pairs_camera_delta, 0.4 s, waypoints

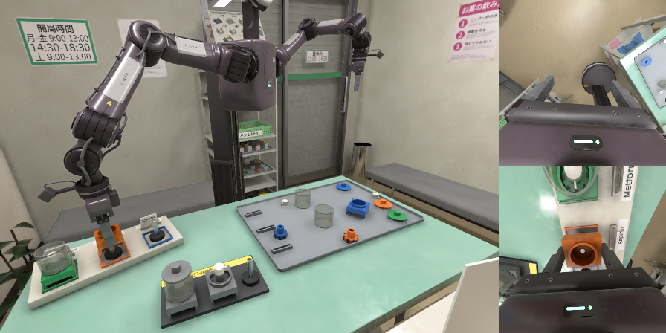R -366 177 619, 5 94 35, -59 -26 76, 68. L 524 -385 1179, 5 94 35, -38 34 -86, 110. Base. Camera 452, -5 -94 -35

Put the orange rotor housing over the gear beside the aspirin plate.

R: position x=+0 y=+9 z=+4 grip=-8 | L: position x=+0 y=+0 z=+0 | base forward=+0 left=+0 turn_left=+0.0
